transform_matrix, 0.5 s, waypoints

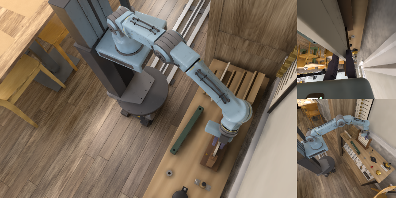R 706 -329 1018, 0 -50 -87, 100 0 0, 19. Base. Camera 681 -572 2021, -30 27 -91, 87 47 -15
matrix: 0.004 1.000 0.001 0.706 0.868 -0.003 -0.497 -0.329 -0.497 0.003 -0.868 1.018; gripper: 0.019
base: 0.000 0.000 0.000

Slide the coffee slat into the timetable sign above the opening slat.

matrix: 0.003 1.000 0.001 0.697 0.869 -0.003 -0.495 -0.318 -0.495 0.002 -0.869 1.058
